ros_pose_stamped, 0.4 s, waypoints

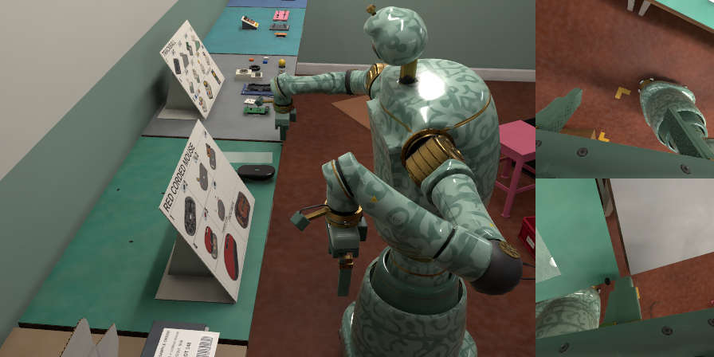R 390 -438 26, -2 -19 -98, -13 -97 20, 0. L 339 441 197, 0 0 -100, 0 -100 0, 110. Base. Camera 502 1223 903, -3 -85 -53, -100 4 -1
right_pose: {position: {x: 0.3903, y: -0.4384, z: 0.0258}, orientation: {x: 0.993, y: -0.065, z: -0.005, w: 0.098}}
right_gripper: {position: 0.0000}
left_pose: {position: {x: 0.3389, y: 0.4414, z: 0.1967}, orientation: {x: 1.000, y: 0.000, z: 0.001, w: 0.000}}
left_gripper: {position: 0.1100}
base: {forward: 0.0000, left: 0.0000, turn_left: 0.000}

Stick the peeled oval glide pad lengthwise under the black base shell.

right_pose: {position: {x: 0.3903, y: -0.4395, z: 0.0174}, orientation: {x: 0.993, y: -0.065, z: -0.005, w: 0.097}}
left_pose: {position: {x: 0.3390, y: 0.4414, z: 0.1966}, orientation: {x: 1.000, y: 0.000, z: 0.001, w: 0.000}}
